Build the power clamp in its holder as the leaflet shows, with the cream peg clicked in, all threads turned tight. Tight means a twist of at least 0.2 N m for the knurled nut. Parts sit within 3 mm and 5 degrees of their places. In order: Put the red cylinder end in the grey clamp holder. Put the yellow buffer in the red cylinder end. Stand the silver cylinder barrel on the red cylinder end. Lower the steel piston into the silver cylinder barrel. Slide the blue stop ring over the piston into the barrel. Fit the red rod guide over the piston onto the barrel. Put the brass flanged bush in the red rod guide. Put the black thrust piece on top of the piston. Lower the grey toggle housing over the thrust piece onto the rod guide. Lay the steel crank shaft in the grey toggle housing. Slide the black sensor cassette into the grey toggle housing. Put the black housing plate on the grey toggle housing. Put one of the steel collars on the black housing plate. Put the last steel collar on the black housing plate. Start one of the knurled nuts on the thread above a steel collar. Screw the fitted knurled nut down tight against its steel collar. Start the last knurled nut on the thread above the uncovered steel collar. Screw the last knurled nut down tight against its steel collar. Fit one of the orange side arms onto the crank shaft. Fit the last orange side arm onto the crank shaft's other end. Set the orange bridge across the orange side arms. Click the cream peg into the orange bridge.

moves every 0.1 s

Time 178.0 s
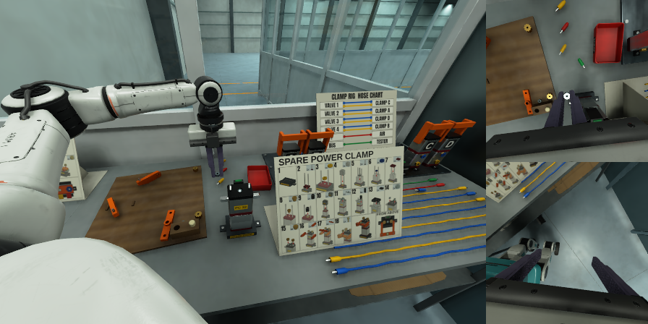C536 R588556222500600500580500440128e611520158 L479592361500600501599500514014e411527330 E536536

L538467469
L538470469
L538473470
L533486473
L526500479e521492504
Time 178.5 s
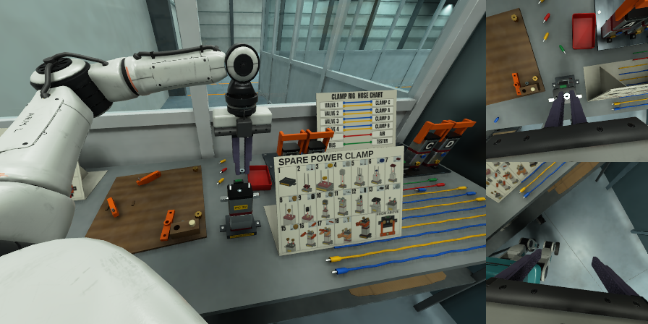C536 R588555222500600500580500440128e611520158 L499577345500600501599500514014e425518334 E536536

L515510489e511497502
L505513497
L500510500
hold
hold
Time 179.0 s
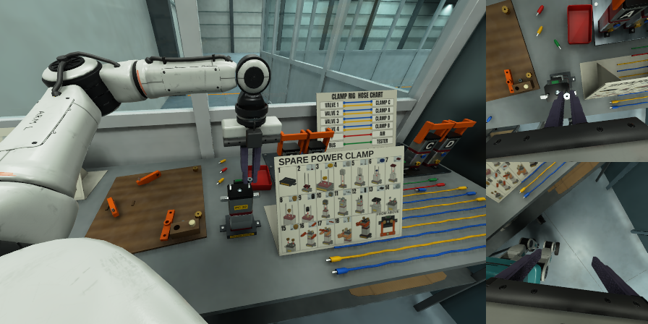C536 R588555222500600500580500440128e611520158 L503581342500600500599499514014e428518334 E536536

hold
L500501500
L499502500
L499504499500500501500
L500505499
L500506500
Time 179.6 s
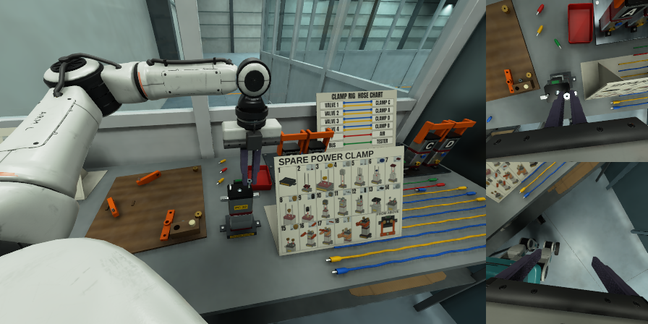C536 R588555222500600500580500440128e611520158 L503583341500600500599500514014e429519335 E536536

L500506500
L500505500
L500505500
L500506500
L500506500
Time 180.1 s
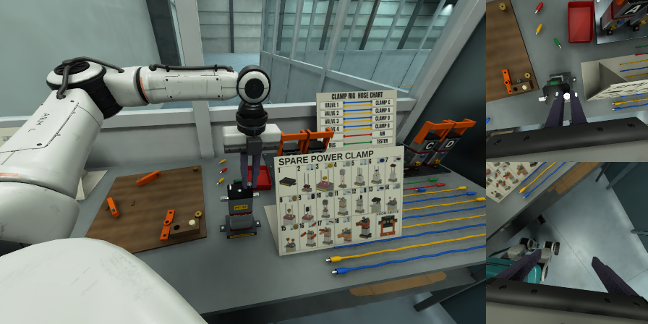C536 R588555222500600500580500440128e611520158 L503586341500600500599500514014e429520335 E536536

L500505500
L500505500
L500505500
L500504500
hold
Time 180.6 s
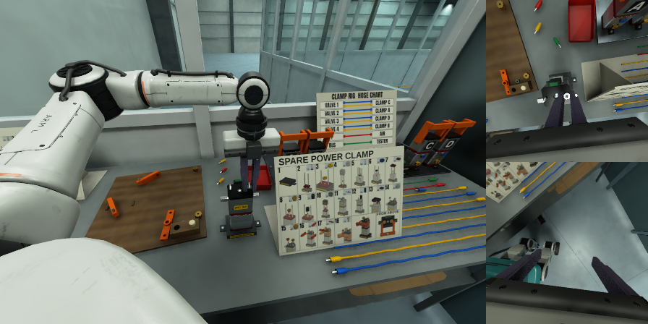C536 R588555222500600500580500440128e611520158 L503588341500600500599500514014e428521335 E536536

hold
L500501500500500500510
L500501500500500500509
hold
hold
L500496500
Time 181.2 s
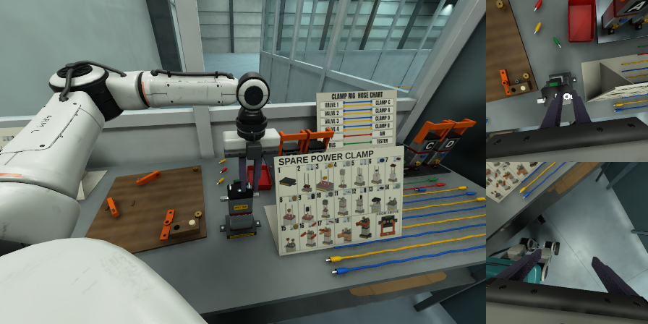C536 R588555222500600500580500440128e611520158 L503589341500600500599500514023e428521335 E536536

L500487500
L496477501
L487469504
L474476507500499500505
L460497510500498500500e464506489
